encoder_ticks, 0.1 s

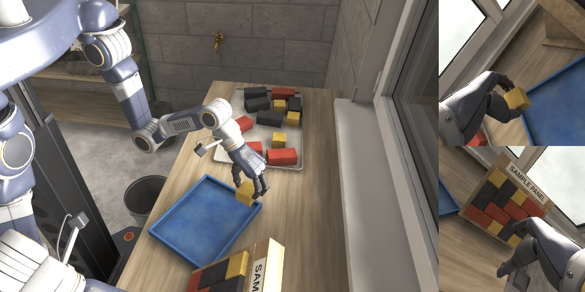R joints 91 18 -47 129 38 -105 -19, 340 -357 176, 0 0 -100, 100 0 0, 96, tips 15 -12 123, 21 106 124, 4 106 125, -13 107 122, -28 104 102. L joints -13 19 -2 100 6 -82 -8, 497 60 98, 0 0 -100, -91 42 0, 43, tips 16 -18 125, 24 -75 125, 6 -75 125, -10 -43 56, -22 -42 51. Torso joints 563. Base. Camera 572 -522 775, -19 73 -66, 98 21 -4
3083,2252,1509,3515,2482,849,1829,96,15,-12,123,21,106,124,4,106,125,-13,107,122,-28,104,102,1895,2263,2021,3187,2119,1112,1962,43,16,-18,125,24,-75,125,6,-75,125,-10,-43,56,-22,-42,51,563,0,0,2048

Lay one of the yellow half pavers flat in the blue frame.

3084,2251,1509,3514,2482,849,1829,96,15,-12,123,21,106,124,4,106,125,-13,107,122,-28,104,102,1893,2254,2019,3185,2117,1125,1964,28,20,-61,108,22,-52,119,5,-54,117,-10,-43,56,-21,-41,52,563,0,0,2048
